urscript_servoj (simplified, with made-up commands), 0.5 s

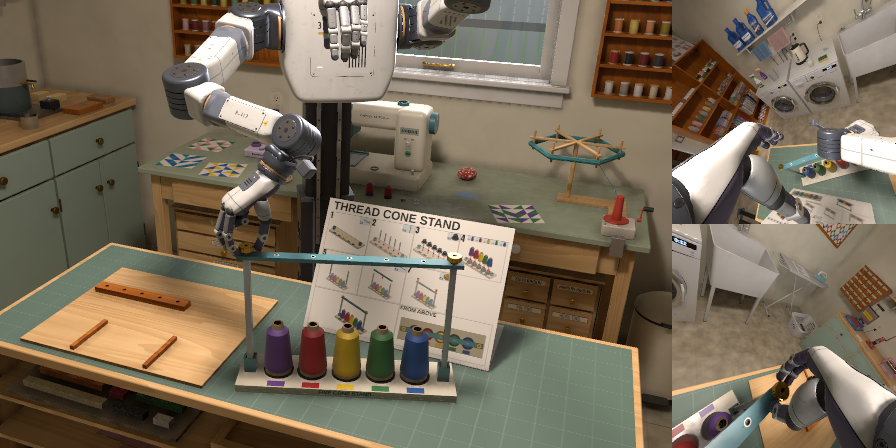R joints 73 28 -81 70 42 -103 115, 657 -268 292, 0 0 -100, 24 -97 0, 30, tips 15 25 124, 24 69 125, 6 70 126, -10 41 61, -22 40 55. L joints 111 2 -77 78 72 -98 73, 558 -95 635, 0 0 -100, -100 0 0, 96, tips 15 12 123, 21 -106 124, 4 -106 125, -13 -107 122, -28 -104 102. Torso joints 927. Base. Camera 1805 -304 840, -90 16 -40, 17 99 2
right: servoj([1.2695, 0.4868, -1.4167, 1.2214, 0.7389, -1.7918, 2.0136])
right: rq_move(176)
right: set_thumb([0.015, 0.025, 0.124])
right: set_index([0.024, 0.069, 0.125])
right: set_middle([0.006, 0.070, 0.126])
right: set_ring([-0.010, 0.041, 0.061])
right: set_little([-0.022, 0.040, 0.055])
left: servoj([1.9338, 0.0344, -1.3483, 1.3590, 1.2481, -1.7099, 1.2717])
left: rq_move(0)
left: set_thumb([0.015, 0.012, 0.123])
left: set_index([0.021, -0.106, 0.124])
left: set_middle([0.004, -0.106, 0.125])
left: set_ring([-0.013, -0.107, 0.122])
left: set_little([-0.028, -0.104, 0.102])
set_torso([0.927])
set_base([0.000, 0.000, 0.0000])

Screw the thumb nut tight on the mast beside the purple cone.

right: servoj([1.2759, 0.8181, -1.4954, 1.5660, 0.7735, -1.1240, 1.1772])
right: rq_move(172)
right: set_thumb([0.015, 0.024, 0.124])
right: set_middle([0.006, 0.069, 0.125])
right: set_ring([-0.010, 0.040, 0.066])
right: set_little([-0.022, 0.039, 0.059])
left: servoj([1.9352, 0.0329, -1.3482, 1.3568, 1.2484, -1.7108, 1.2706])
set_base([0.000, 0.000, -0.0001])
